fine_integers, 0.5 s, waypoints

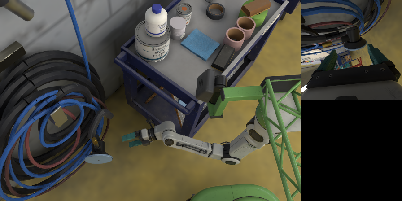R 458 555 443, -10 95 -31, 0 -31 -95, 94. Camera -81 510 1915, 47 -6 -88, -8 -100 2
45846,55517,44254,-18840,-718,923,9400

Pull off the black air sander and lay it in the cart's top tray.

49066,59186,41732,-19390,-929,633,9400
